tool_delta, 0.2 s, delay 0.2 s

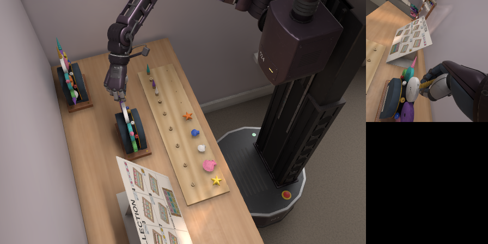R -195 954 710, -1 100 -4, -21 -4 -98, 6, tips 12 28 104, 21 48 106, 5 45 105, -8 34 50, -18 33 46. Base. Camera 1215, 0 84 54, 100 0 0

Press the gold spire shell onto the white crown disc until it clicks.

R502515502501499499494t501506498i499495499m500499499r500500500l500500500 B500500500
